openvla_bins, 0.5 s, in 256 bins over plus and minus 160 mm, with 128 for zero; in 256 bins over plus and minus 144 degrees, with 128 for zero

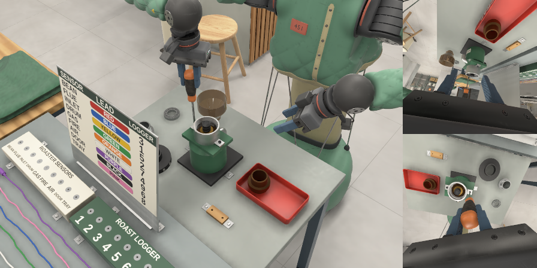R -30 -143 1086, 6 69 72, -95 -19 26, 28. L 216 -34 1049, -59 27 77, -47 66 -59, 56. Camera 989, -5 -69 -72

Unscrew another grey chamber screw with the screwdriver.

130 128 127 131 165 167 0 128 128 128 128 128 128 129
